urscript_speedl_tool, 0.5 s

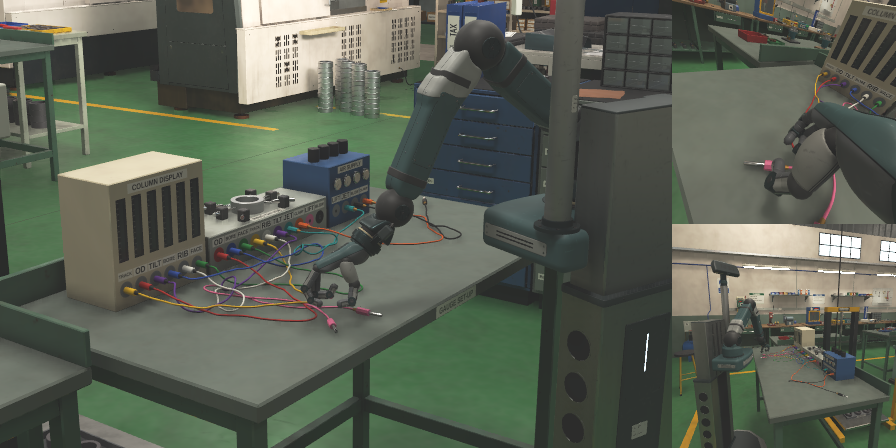R -13 732 1900, -6 90 -43, -99 -1 13, 14, tips 18 26 107, 17 68 108, 6 43 74. Base. Camera 767, 0 28 96, 100 0 0

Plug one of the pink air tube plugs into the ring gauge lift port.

speedl(in_tool([-0.001, -0.002, 0.009, 0.01, 0.00, -0.01]), a=5)
rq_move(218)
set_thumb([0.000, 0.000, 0.000])
set_index([0.000, 0.000, 0.000])
set_middle([0.000, 0.000, 0.000])
set_base([0.000, 0.000, 0.000])
